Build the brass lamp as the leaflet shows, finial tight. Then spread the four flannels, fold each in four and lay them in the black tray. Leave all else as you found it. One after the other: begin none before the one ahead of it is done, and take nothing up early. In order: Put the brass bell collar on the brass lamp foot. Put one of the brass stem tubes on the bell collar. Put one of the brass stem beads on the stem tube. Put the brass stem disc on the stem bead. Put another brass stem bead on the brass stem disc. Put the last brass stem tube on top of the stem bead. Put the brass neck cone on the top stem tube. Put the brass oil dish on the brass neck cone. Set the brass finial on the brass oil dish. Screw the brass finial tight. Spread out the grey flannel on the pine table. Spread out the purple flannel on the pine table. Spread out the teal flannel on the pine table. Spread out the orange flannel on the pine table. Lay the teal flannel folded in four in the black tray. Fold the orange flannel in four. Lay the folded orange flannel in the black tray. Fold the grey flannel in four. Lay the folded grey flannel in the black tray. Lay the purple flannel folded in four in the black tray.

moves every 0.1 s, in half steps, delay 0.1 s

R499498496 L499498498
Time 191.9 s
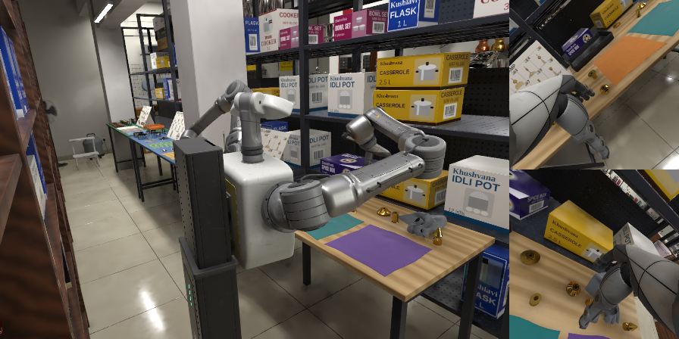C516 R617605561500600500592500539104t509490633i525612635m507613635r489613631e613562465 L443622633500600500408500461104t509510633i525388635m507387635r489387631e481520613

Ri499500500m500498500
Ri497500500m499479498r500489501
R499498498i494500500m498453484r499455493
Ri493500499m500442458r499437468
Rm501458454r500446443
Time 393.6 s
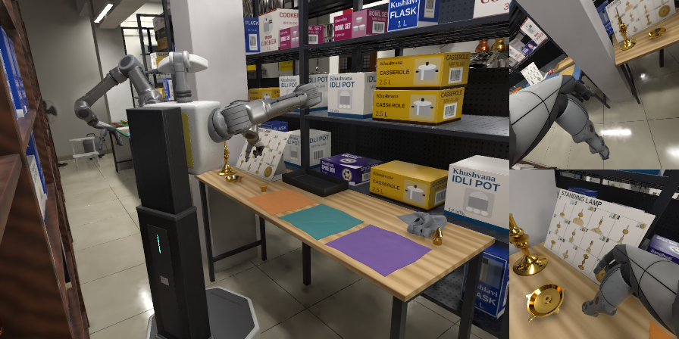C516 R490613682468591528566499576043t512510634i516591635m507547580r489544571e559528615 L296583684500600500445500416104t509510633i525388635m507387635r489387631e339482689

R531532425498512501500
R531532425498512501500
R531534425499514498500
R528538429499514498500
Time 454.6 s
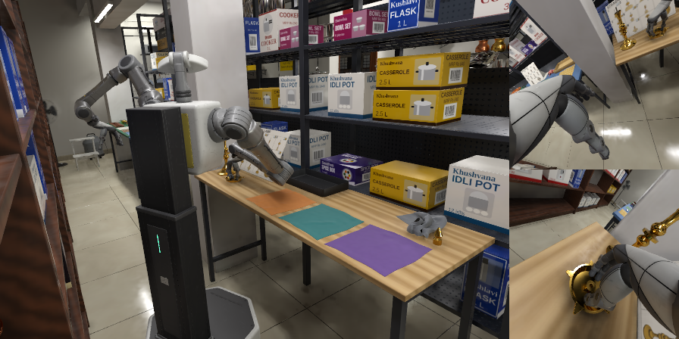C516 R461644703500600500434500575036t514525634i526577635m507577636r489544572e523613612 L296583684500600500445500416104t509510633i525388635m507387635r489387631e340482689

hold
hold
R503500497503500503500t501503500i500498500m500496499
R504502494507500506500t501505500i500496500m500494499
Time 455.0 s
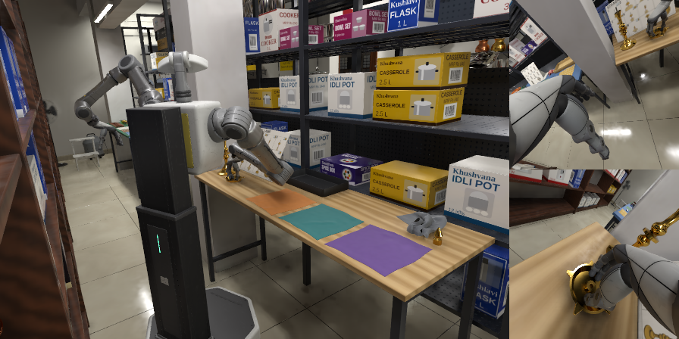C516 R461644703499600501434498575035t514526634i526577635m507576636r489544572e523613611 L296583684500600500445500416104t509510633i525388635m507387635r489387631e340482689

Rt501505500m500494500
Rt501505500i500496500m500495500
Rt501504500i500496500m500495500
Rt501504500i500496500m500500499
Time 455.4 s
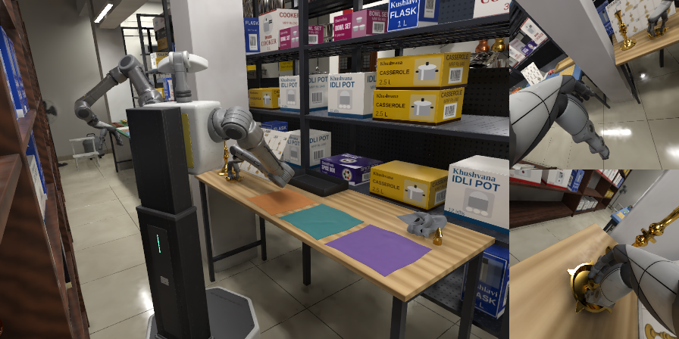C516 R461645702497600503434496575023t515532634i526571635m507570636r489544572e524614610 L296583684500600500445500416104t509510633i525388635m507387635r489387631e340482689

Rt501504500i500496500m500501500
Rt501504500i500496500
Rt501504500i500496500
Rt501504500i500501500
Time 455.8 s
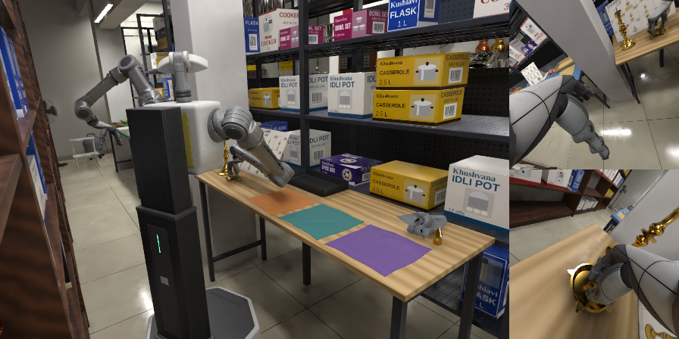C516 R461645702497600503434496575017t516536635i526568636m507571636r489544572e524614610 L296583684500600500445500416104t509510633i525388635m507387635r489387631e340482689

Rt500505498i499498499m500496499r500500499
Rt501515495i498492498m499491497r500500497
Rt502523491i498487496m499488495
Rt501516494i499491497m500492497r500500497
Rt500510497i500496499m500495499r500500497
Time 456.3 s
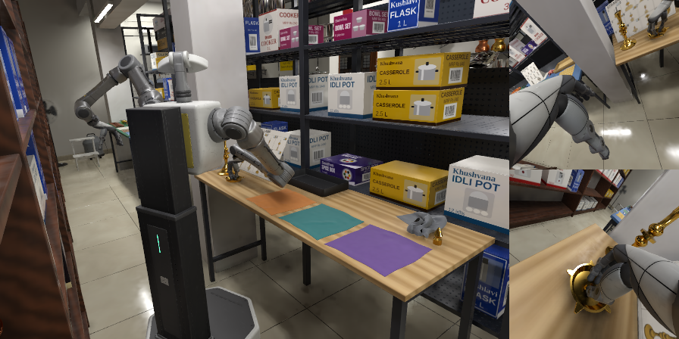C516 R461644702497600503434496575006t517543632i525563634m506567634r489544569e524614610 L296583684500600500445500416104t509510633i525388635m507387635r489387631e340482689

Rt500507497i500497499m500495498r500500497
Rt500508497r500500497
Rt500509497i499496499r500501497
Rt500510496m500494497
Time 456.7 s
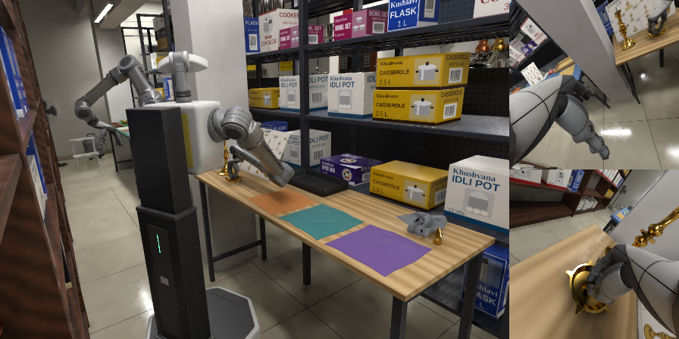C516 R461644702497600503434496575006t518543632i525563634m506567635r489544565e524614610 L296583684500600500445500416104t509510633i525388635m507387635r489387631e340482689

Rt500511496i499495498
Rt501512495m500493497r500501499
Rt501514495i499494498m500492497
Rt501514495r500501499
R501506497t501516494i498493498m500491496
R501508497t501516493i498492497r500500499
Rt501517493m500490496r500500499
Rt501518492i498491497m500489495
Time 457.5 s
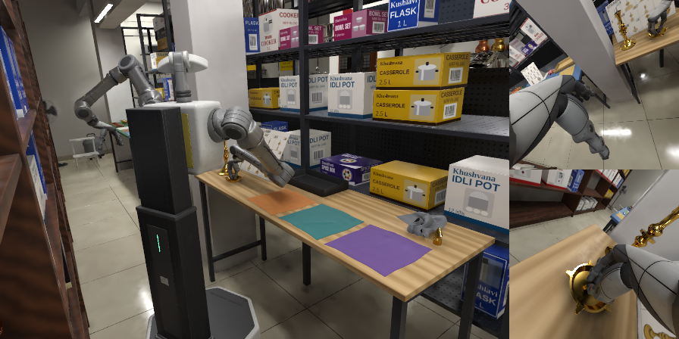C516 R461644703497600503434495575005t518544632i525563634m507568635r489546561e524614610 L296583684500600500445500416104t509510633i525388635m507387635r489387631e340482689

Rt502519491i498491496r500501499
R500508496t502520491i498490496r500501499
Rt502520491r500501499
Rt502520491
Rt502520491
Rt502520491
Rt502519491
Rt502519491
Rt501519491i498491496
R501506497t500511495i499496498m500493497r500499502
R501502497t498495500i500505500m500501499r500499505
R500500496t497484502i500511501m500507500r500497509
R500496496t497481503i500512502m500508501
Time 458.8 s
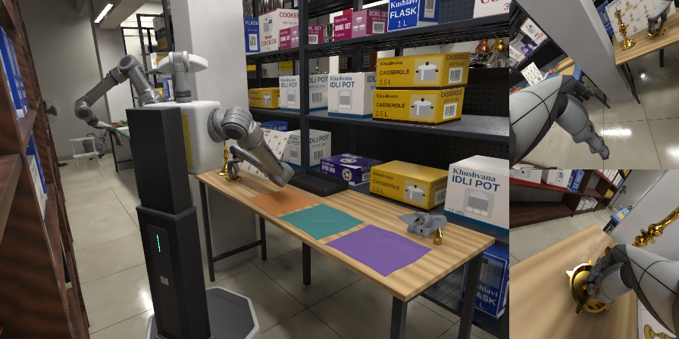C516 R461644703497600503434496575007t518543631i526565634m507568634r489546564e524614610 L296583684500600500445500416104t509510633i525388635m507387635r489387631e340482689

Rt496480503i500509501r500499505
Rt499492501i500503501r500500502
Rt500499500
Ri500499500
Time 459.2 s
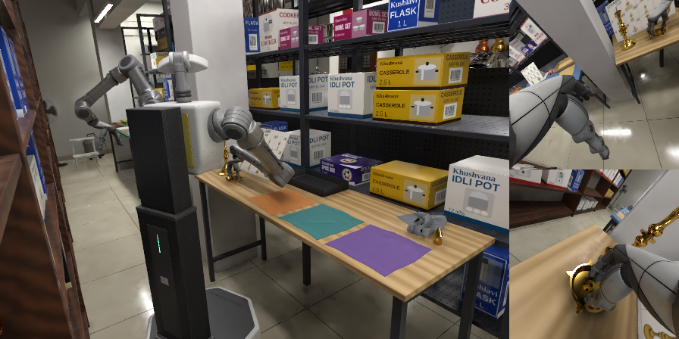C516 R461644702497600503434496575036t514524634i526576636m507576635r489544571e524614610 L296583684500600500445500416104t509510633i525388635m507387635r489387631e340482689

Rt500502500
hold
R500500500
R500504500
R500506500
R501506497
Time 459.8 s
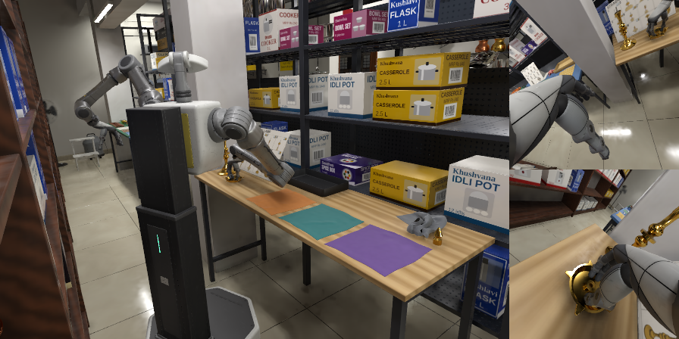C516 R461645703497600503434496575033t514526634i526575635m507576635r489544571e523614610 L296583684500600500445500416104t509510633i525388635m507387635r489387631e340482689

R501506497
R502508499
R500508500
Rt500501500
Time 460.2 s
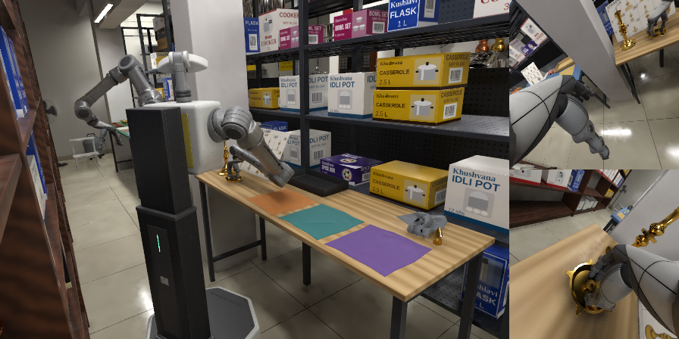C516 R461645703497600503434496575034t514525634i526575635m507576635r489544571e523614610 L296583684500600500445500416104t509510633i525388635m507387635r489387631e340482689

R502508499500500500500
Ri500501500m500499500
Rt500502500
Rt500500499i500503500m500501500
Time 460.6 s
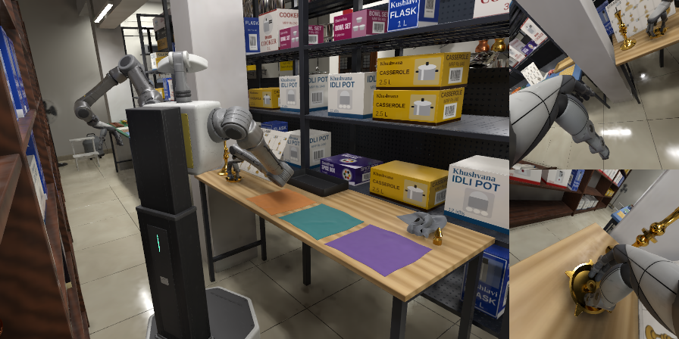C516 R461645703498600502434497575034t514525634i526575635m507575635r489544571e523614611 L296583684500600500445500416104t509510633i525388635m507387635r489387631e340482689

R501502497t499496499i500507500m500506500
R501494497500500500500t499492500i500511500m500511500
R501480497t498487500i500510500m500512500
R499470496499500498500t498487500i500510500m500511500
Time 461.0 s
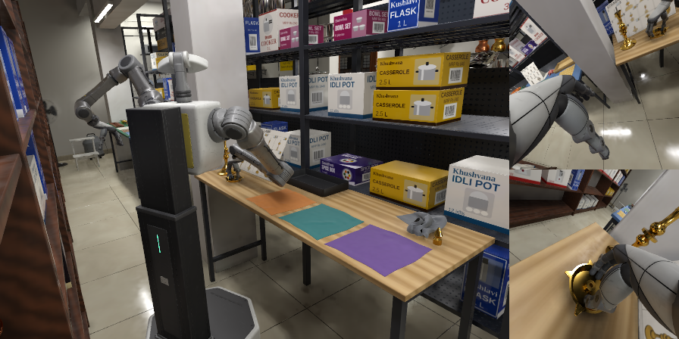C516 R461643703498600502434497575051t513518634i526585635m507585635r489544571e523613611 L296583685500600500445500416104t509510633i525388635m507387635r489387631e340482689

R498472494t498489500i500509500m500510500
R499480496t498490500i500510500m500510500
R501490497t498490500i500510500m500510500
R501496497t498490500i500511500m500511500
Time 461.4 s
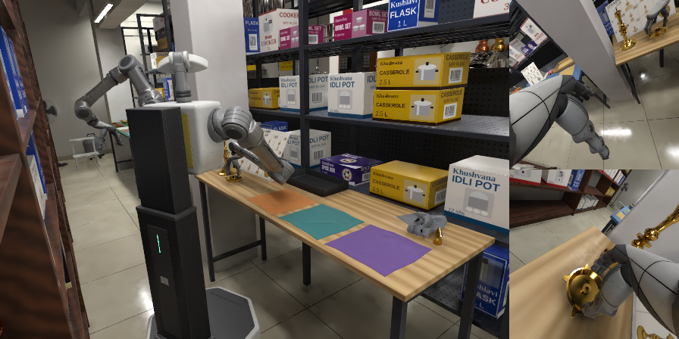C516 R460639703499600501434498575077t511504634i526598636m507598636r489544571e524612613 L296583684500600500445500416104t509510633i525388635m507387635r489387631e340482689

Rt498490500i500510500m500511500
Rt498490500i500511500m500511500
Rt499493499m500508500
hold
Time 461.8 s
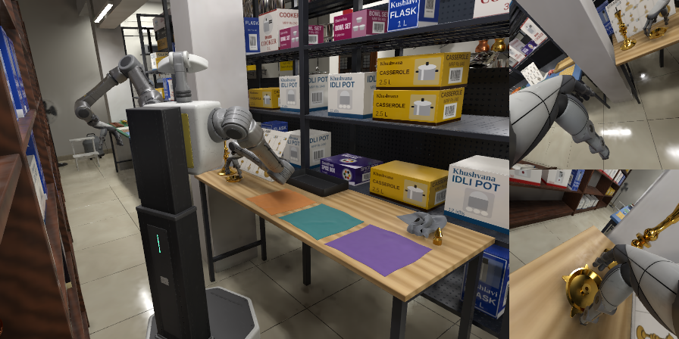C516 R460639703499600501434498575103t509492633i526611635m507611636r489544571e524612613 L296583684500600500445500416104t509510633i525388635m507387635r489387631e340482689

Rt500498500i500501500
hold
hold
hold
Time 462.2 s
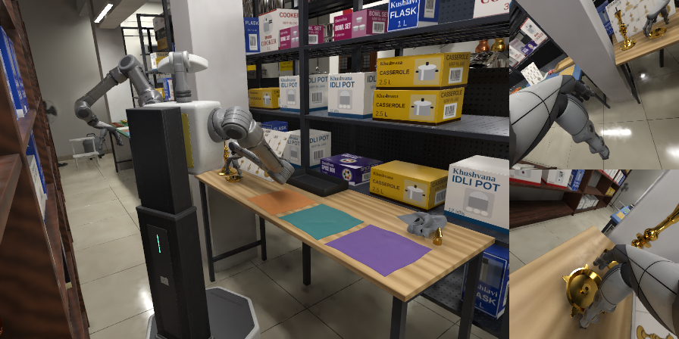C516 R460639703499600501434498575104t509490633i526612635m507613636r489544571e524612613 L296583684500600500445500416104t509510633i525388635m507387635r489387631e340482689

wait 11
R501502497
R501508497
R501512497
R500514496
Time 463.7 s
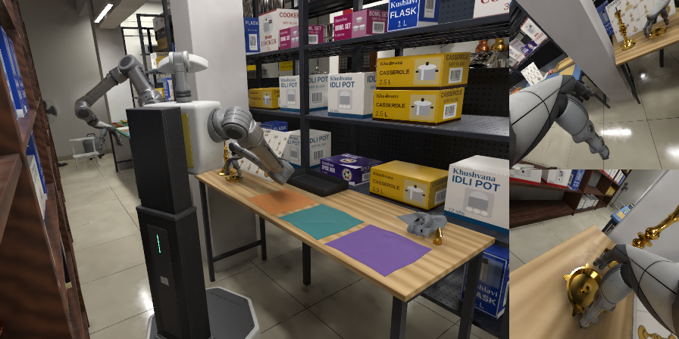C516 R461641703499600501434498575104t509490633i526612635m507613636r489544571e524612612 L296583684500600500445500416104t509510633i525388635m507387635r489387631e340482689

R499516496503500501500
R501518497
R501514497
R501508497
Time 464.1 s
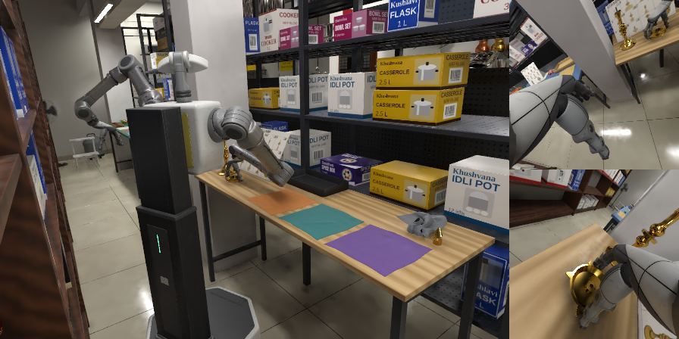C516 R461645703498600502434497575104t509490633i526612635m507613636r489544571e523614610 L296583684500600500445500416104t509510633i525388635m507387635r489387631e340482689

R499504498501500502500
hold
R501498497
hold
Rt500502501i500497501m500498500
Rt501505501i500494501m500495500
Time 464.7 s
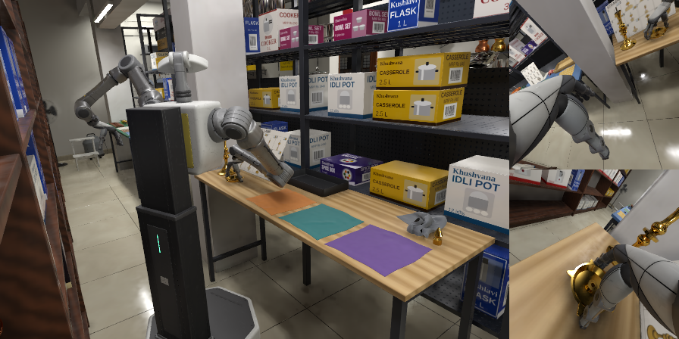C516 R460646703498600502434497575104t509490633i526612635m507613636r489544571e523614610 L296583684500600500445500416104t509510633i525388635m507387635r489387631e340482689

hold
Rt501505500i500499500m500496500
Rt500499500i500503500m500496500
Rm500496500
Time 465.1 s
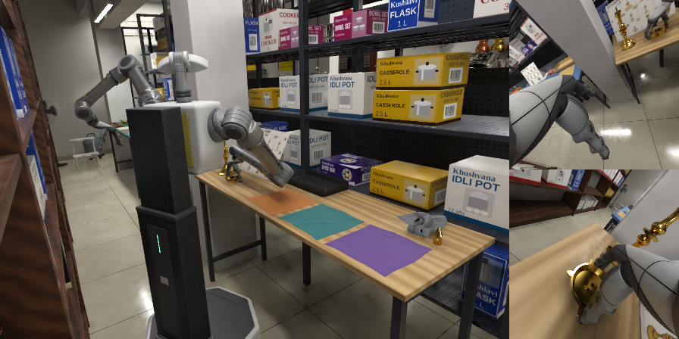C516 R461646703498600502434497575096t510496634i526608636m507608636r489544571e523614610 L296583684500600500445500416104t509510633i525388635m507387635r489387631e340482689

Rt500501500i499500500m500501500
Rt500513501i499493501m500496500r500500499
Rt501525502i499488502m500490500r500500497
Rt501531501i500485503m500485500
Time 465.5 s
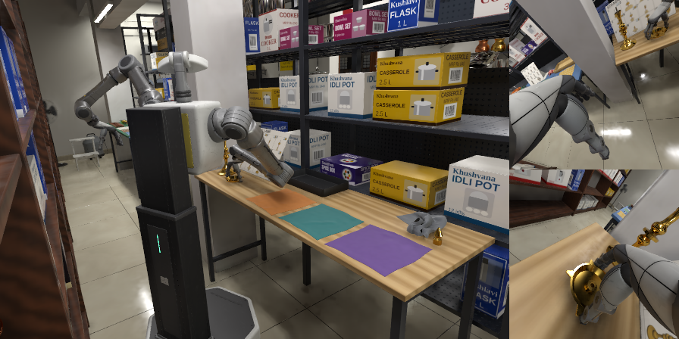C516 R461646703498600502434497575093t510498634i525607636m507606635r489544570e523614610 L296583684500600500445500416104t509510633i525388635m507387635r489387631e340482689

Rt500529501r500500497
Rt500528500i499484502m499484500r500500497
Rt500528499m499484499r500500497
Rt500528499r500500497
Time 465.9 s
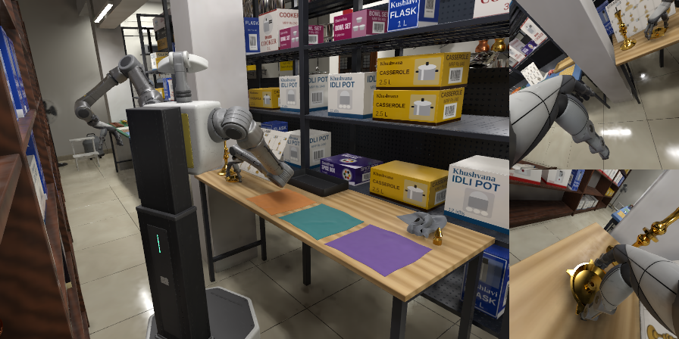C516 R461646703498600502434497575090t510500635i525606636m507605636r489544566e523614610 L296583684500600500445500416104t509510633i525388635m507387635r489387631e340482689

Rt500529500i499486502r500501497
Rt500529500m500486500r500501497
Rt500529500r500501497
Rt500529500r500501498
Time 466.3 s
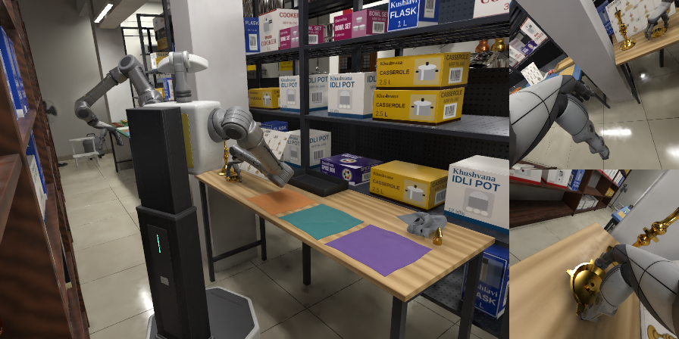C516 R461646703498600502434497575089t510500634i525606636m507604636r489545562e523614610 L296583684500600500445500416104t509510633i525388635m507387635r489387631e340482689

Rt500529500i500486502
Rt500529500m499486499r500501499
Rt500529500
Rt500529500
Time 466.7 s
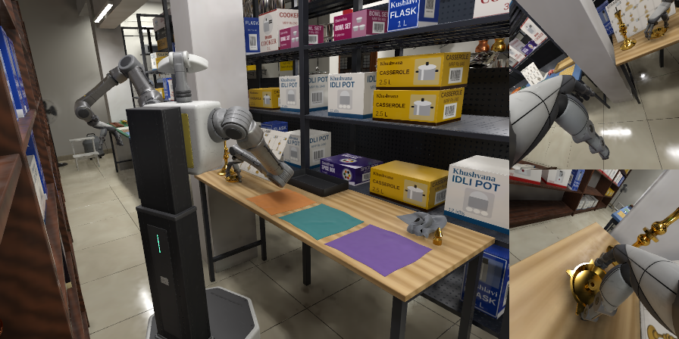C516 R461646703498600502434497575089t510500634i526606636m507604636r489546560e523614610 L296583684500600500445500416104t509510633i525388635m507387635r489387631e340482689

R501496497t500529500
R501492497t500529500
R501490497t500529500
R499488498t500529500
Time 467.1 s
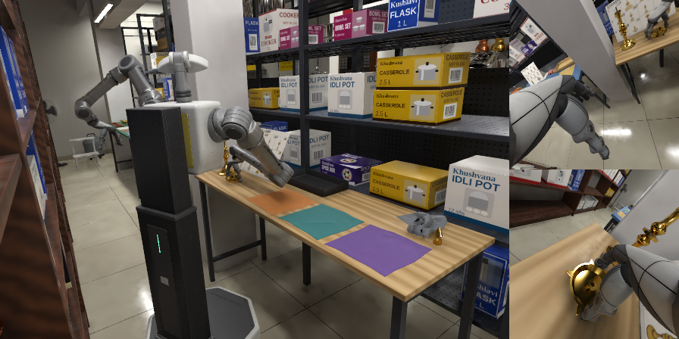C516 R461645703498600502434497575089t510500634i526606636m507604636r489546560e523614610 L296583684500600500445500416104t509510633i525388635m507387635r489387631e340482689

R499486498t499529500
R500486496t499529500
R501488497t499529500
R501490497t499529500
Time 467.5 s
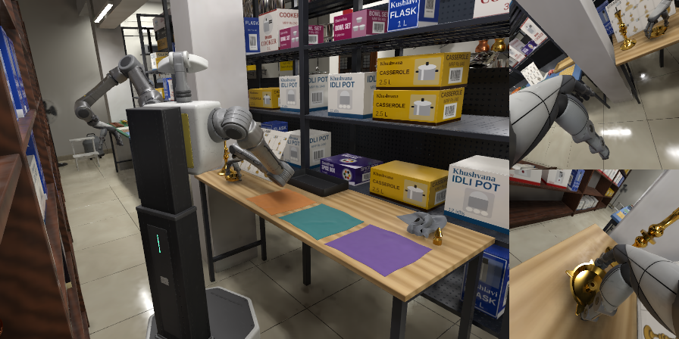C516 R461643703498600502434497575089t510500634i526606636m507604636r489546560e524613611 L296583684500600500445500416104t509510633i525388635m507387635r489387631e340482689

Rt499529500
Rt499529500
Rt499529500
Rt499529500
Rt499529500
Rt499529500
Rt499529500
Rt499529500
Rt499529500
Rt499529500
R499492498t499529500
R500480500t499529500
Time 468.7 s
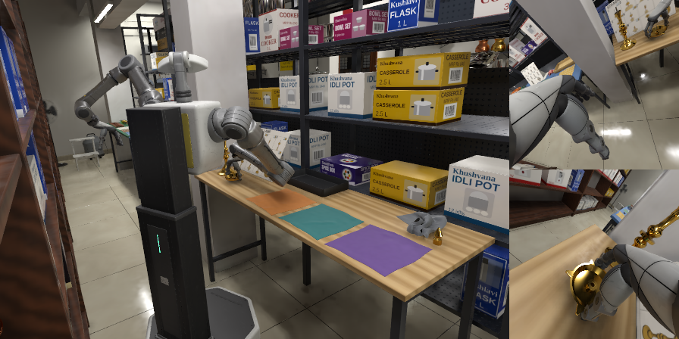C516 R461643703498600502434497575089t510500634i526606636m507604636r489546560e524613611 L296583684500600500445500416104t509510633i525388635m507387635r489387631e340482689

R501466502t499529500
R500448504t499529500
R498434505t499529500
R498430507498500501500t499529500
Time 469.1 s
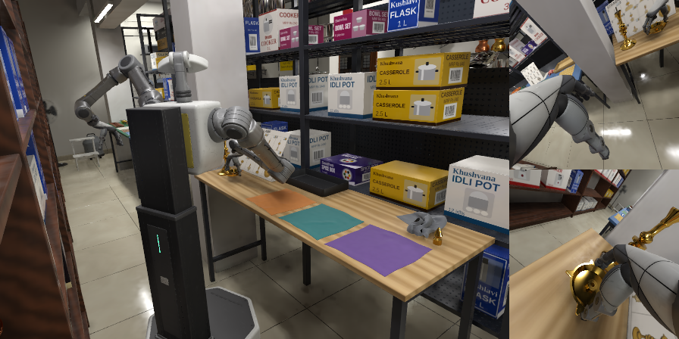C516 R460633704498600502434497575089t510500634i526606636m507604636r489546560e525609615 L296583684500600500445500416104t509510633i525388635m507387635r489387631e340482689

R498428507t499529500
R498428507499500503500t499529500
R498428507t498529500
R498428507t498529500m500486500
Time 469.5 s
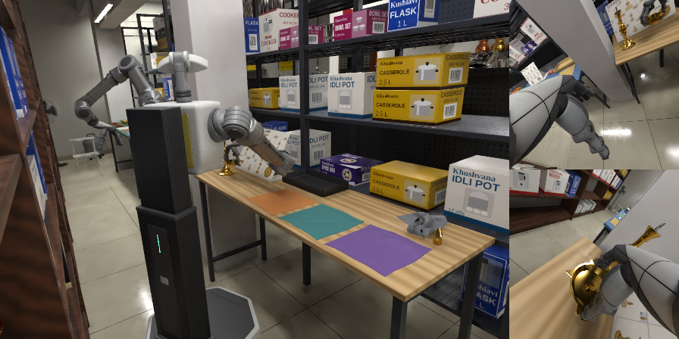C516 R460618706496600501434497575089t510500634i526606636m507604636r489546560e526602622 L296583684500600500445500416104t509510633i525388635m507387635r489387631e339482689

R498428507498500501500t498529500
R498430507t498529500
R498430507t498529500
R498428507499500503500t498529500
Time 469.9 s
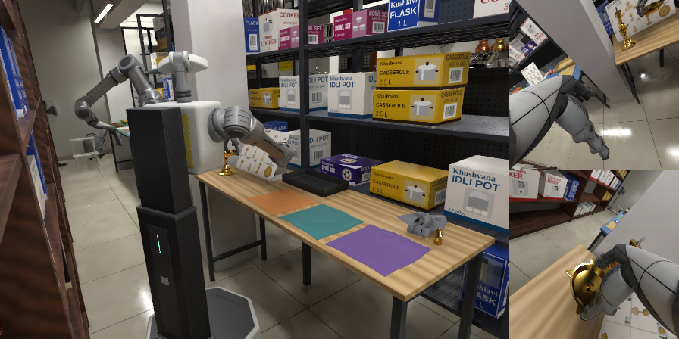C516 R459603708496600500434497575089t510500634i526606636m508604636r489546560e527593629 L296583684500600500445500416104t509510633i525388635m507387635r489387631e339482689

R498428507t498529500
R500428506t498529500
R498430505t498529500e505446528
R497434510499500503500t498529500e513434527
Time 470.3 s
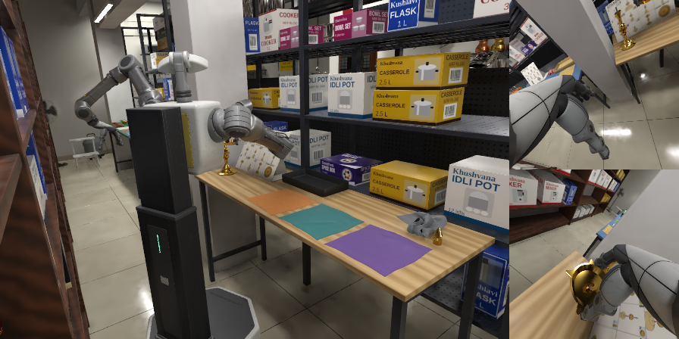C516 R459588710495600500434497575089t510500634i526606636m508604636r489546560e527583635 L296583684500600500445500416104t509510633i525388635m507387635r489387631e339482689

R496440517t498529500e504440526
R492450529t498529500
R488460539t498529500e484446530
R483470550t498529500e487434531
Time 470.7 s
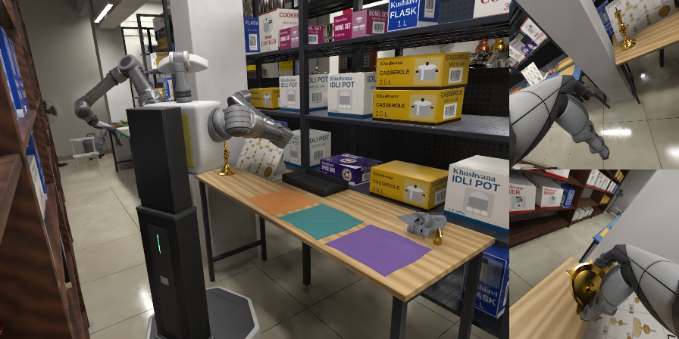C516 R457578717494600499434497575089t510500634i526606636m508604636r489546560e527571641 L296583684500600500445500416104t509510633i525388635m507387635r489387631e339482689

R483476556t499529500e482432531
R482478559t499529500e472434533
R482480559t499529500e462448530
R480484559t499529500m499486499e450460531
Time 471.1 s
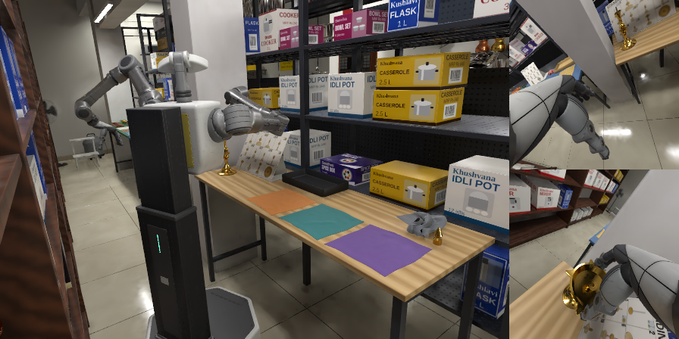C516 R453573730494600498434497575089t510500634i526606636m508604636r489546560e521557647 L296583684500600500445500416104t509510633i525388635m507387635r489387631e340482689

R478490558t499529500
R478500558t499529500
R479508556t499529500
R483508545t499529500
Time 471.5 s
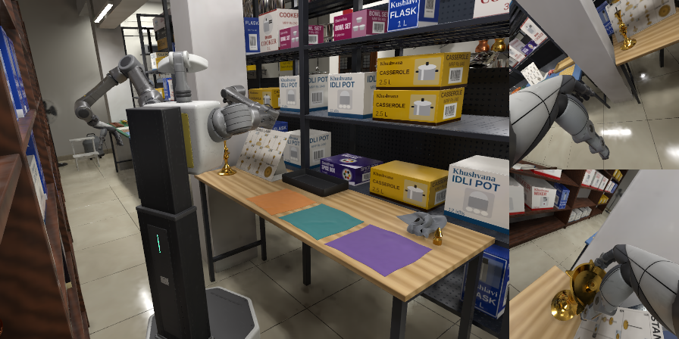C516 R448574744494600498434497575089t510500634i526606636m508604636r489546560e508551653 L296583684500600500445500416104t509510633i525388635m507387635r489387631e339482689

R488506530t499529500
R496502512t499529500
Rt499529500
Rt499529500
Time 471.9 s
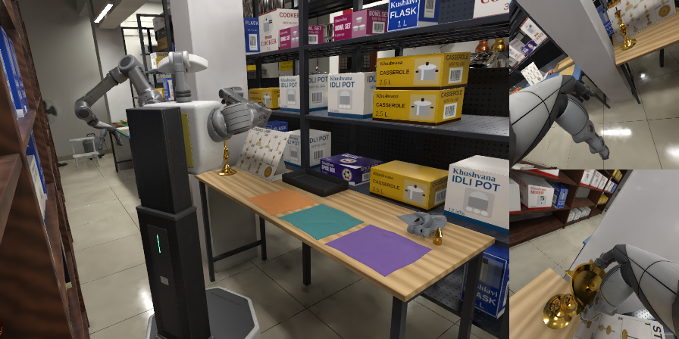C516 R446575749494600499434497575089t510500634i526606636m508604636r489546560e503549655 L296583684500600500445500416104t509510633i525388635m507387635r489387631e340482689

Rt499529500
Rt499529500
Rt499529500
R499494496t499529500
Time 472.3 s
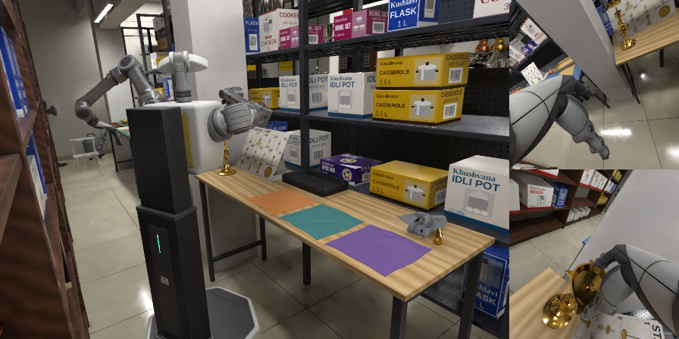C516 R446575749494600499434497575089t510500634i526606636m508604636r489546560e503549655 L296583684500600500445500416104t509510633i525388635m507387635r489387631e339482689

Rt499529500
Rt499529500
Rt499529500
Rt499529500
Rt499529500
R500496496t499529500
R500498494t499529500
R500500494t499529500
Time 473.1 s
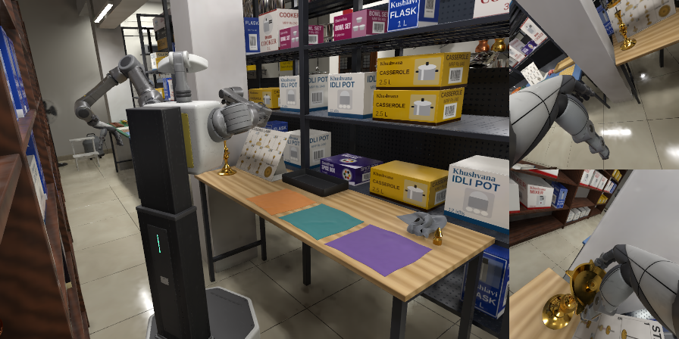C516 R446575749494600499434497575089t510500634i526606636m508604636r489546560e503549655 L296583684500600500445500416104t509510633i525388635m507387635r489387631e340482689

R500504496t499529500
R501504497t499529500
R500504496t499529500
R500504496t499529500
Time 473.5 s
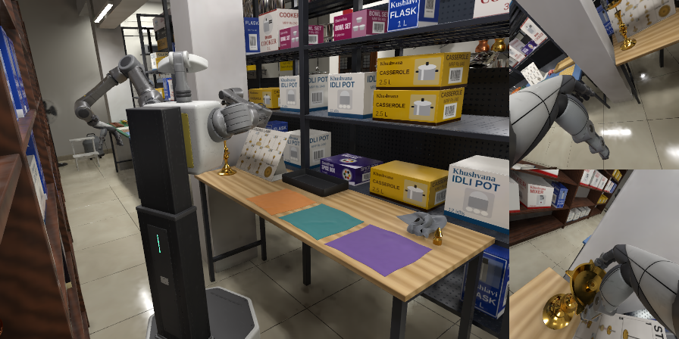C516 R446577749494600499434497575089t510500634i526606636m508604636r489546560e503550654 L296583684500600500445500416104t509510633i525388635m507387635r489387631e340482689

R502506495t499529500
R502504495t499529500
R500502496t499529500
Rt499529500
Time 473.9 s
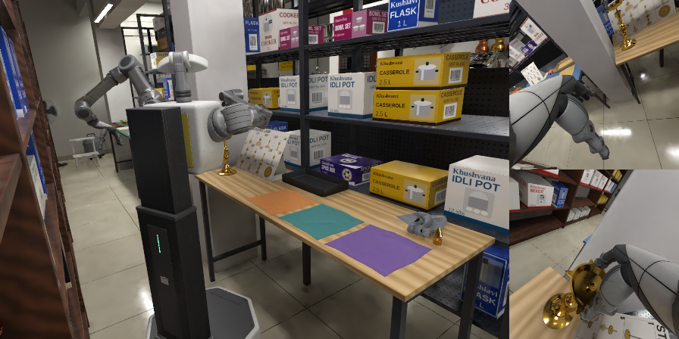C516 R446579748494600499434497575089t510500634i526606636m508604636r489546560e504552654 L296583684500600500445500416104t509510633i525388635m507387635r489387631e340482689

Rt499529500
Rt499529500
Rt499529500
Rt499529500
Rt499529500
Rt499529500
R500498496t499529500
R500502496t499529500
R500506496t499529500
